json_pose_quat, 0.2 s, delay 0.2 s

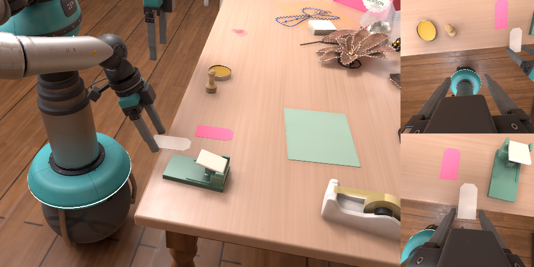R 384 -252 11, 38 1 -92, 5 -100 1, 55. L 335 -53 139, 0 0 -100, 0 -100 0, 80. Camera 594 -892 581, -13 76 -64, 98 19 3
{"right": {"position": [0.384, -0.252, 0.011], "rotation": [0.002, -0.981, -0.026, -0.195], "gripper": 0.055}, "left": {"position": [0.335, -0.053, 0.139], "rotation": [0.000, -1.000, 0.000, 0.000], "gripper": 0.080}}

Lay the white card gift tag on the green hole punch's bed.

{"right": {"gripper": 0.039}}
